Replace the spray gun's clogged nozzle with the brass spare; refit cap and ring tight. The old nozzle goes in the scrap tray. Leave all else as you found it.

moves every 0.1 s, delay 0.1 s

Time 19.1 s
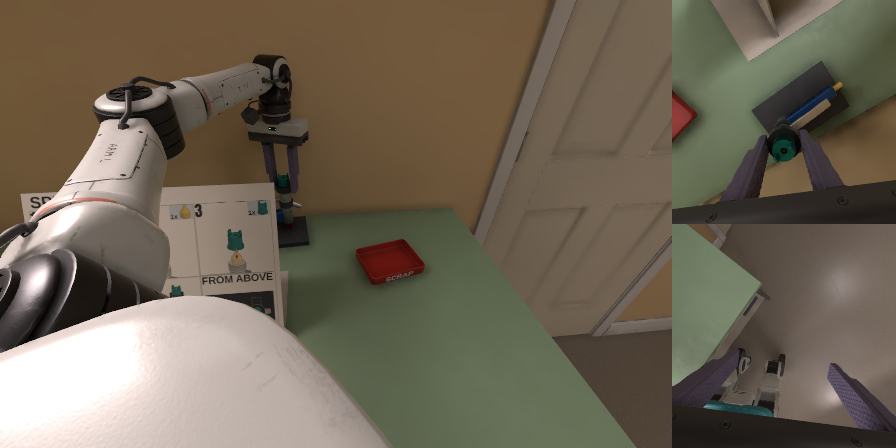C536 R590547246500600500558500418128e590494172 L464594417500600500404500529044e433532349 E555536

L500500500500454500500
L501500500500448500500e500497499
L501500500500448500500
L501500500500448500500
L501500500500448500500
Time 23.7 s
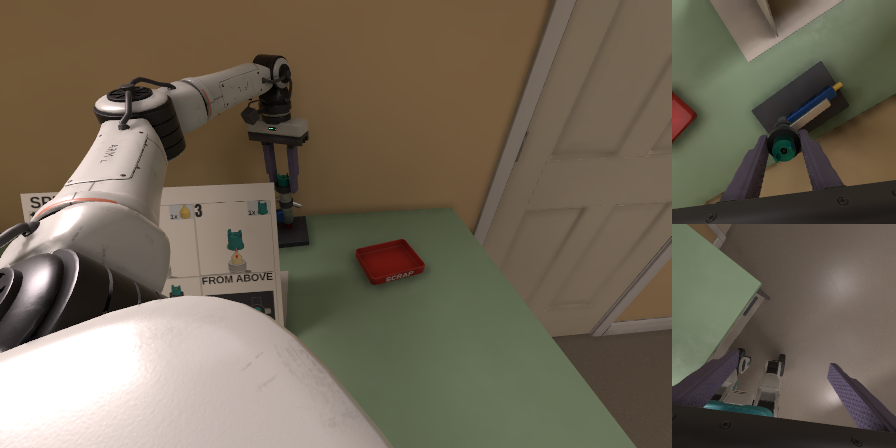C536 R590547246500600500558500418128e590494172 L464594417500600500404500529044e433532349 E555536

L501500500500471500490e500497499
L500500500500455500500
L501499500500449500500
L501499500500448500500
L501499500500448500500
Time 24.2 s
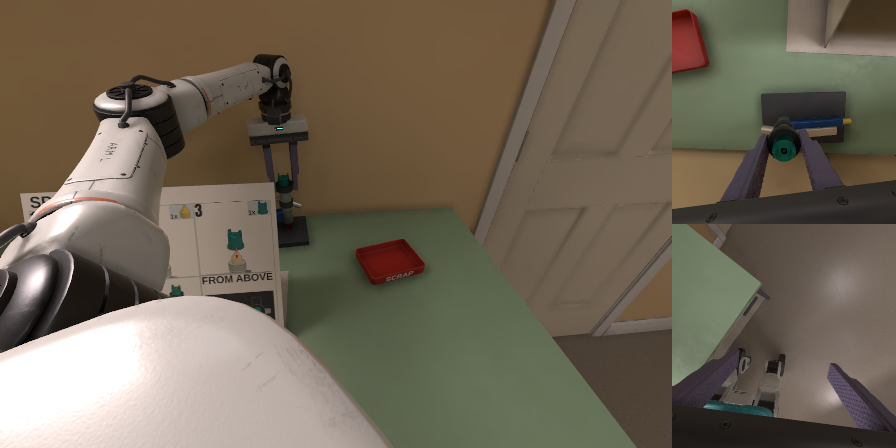C536 R590547246500600500558500418128e590494172 L464594417500600500408500462043e433531349 E555536

L501499500500447500500
L501499500500447500500e500496499
L501499500500448500500
L501499500500448500500
L501499500500448500500
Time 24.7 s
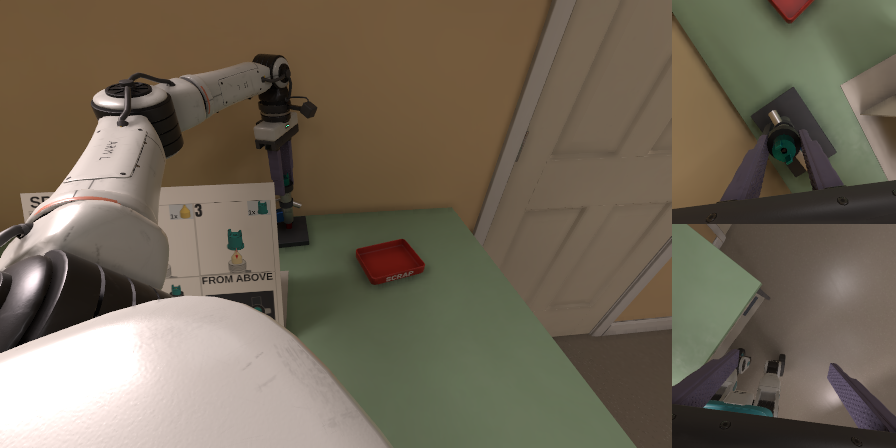C536 R590547246500600500558500418128e590494172 L464594417500600500482500402043e433531349 E555536

L501499500500448500500
L501499500500448500500
L501499500500447500500
L501499500500456500500
L501500500500476500500
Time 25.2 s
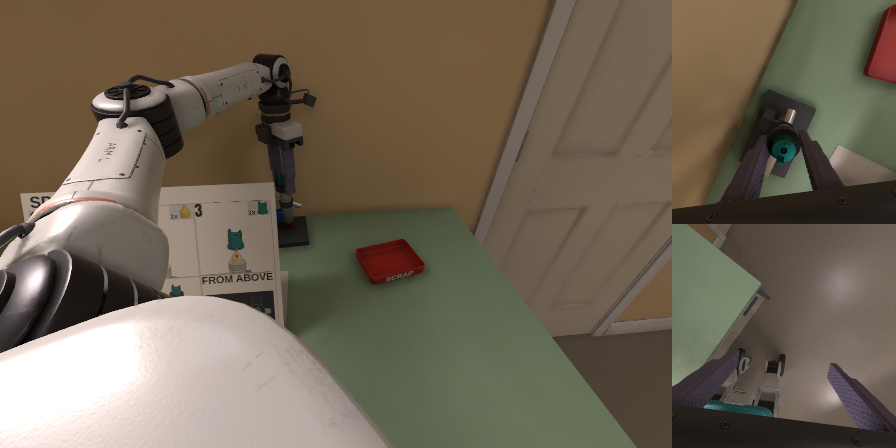C536 R590547246500600500558500418128e590493172 L464594417500600500572500430043e433531349 E555536

hold
hold
L501500500500501500510
hold
hold
